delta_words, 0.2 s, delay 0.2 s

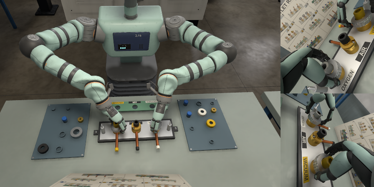R -83 716 441, -2 100 0, 74 2 -67, 53, tips 12 6 105, 20 72 105, 6 72 105. L 84 716 451, -1 100 1, 26 0 97, 53, tips 13 -6 105, 20 -72 106, 5 -72 106. Base. Camera 771, 2 75 66, 100 -2 0

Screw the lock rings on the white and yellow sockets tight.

R down 1 near 1 ccw 46 tipright 1 close 1t500500500i500500500m500500500 L right 1 near 1 ccw 46t500500500i500500500m500501500 B500500500
